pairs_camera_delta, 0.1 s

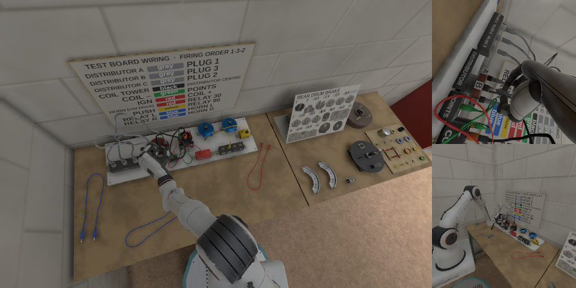R -274 2 921, 9 -76 64, -96 -24 -15, 0, tips 24 52 153, 28 80 157, 9 65 89, -14 61 80, -31 60 72. Base. Camera 989, 11 -43 -89

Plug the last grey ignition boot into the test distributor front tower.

position x=+2 y=+2 z=+2 rotation rx=-0.2 ry=+0.1 rz=-0.1 thumb thumb_x=+3 thumb_y=+20 thumb_z=-10 index index_x=+3 index_y=-20 index_z=-13 middle middle_x=+0 middle_y=+0 middle_z=+0 ring ring_x=+0 ring_y=+0 ring_z=+0 little little_x=+1 little_y=+0 little_z=+0 | base forward=+0 left=+0 turn_left=+0.0
